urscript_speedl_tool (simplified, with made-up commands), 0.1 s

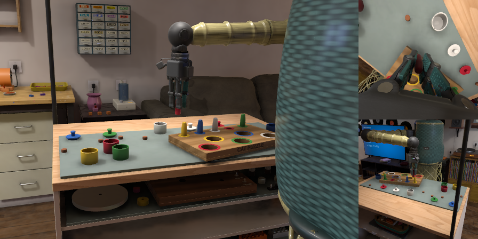R 2 231 1197, -1 100 1, 59 0 81, 16. Camera 380, 1 24 97, 100 -2 0

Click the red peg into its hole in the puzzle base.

speedl(in_tool([-0.136, 0.212, 0.006, 0.03, -0.01, -0.01]), a=5)
rq_move(238)
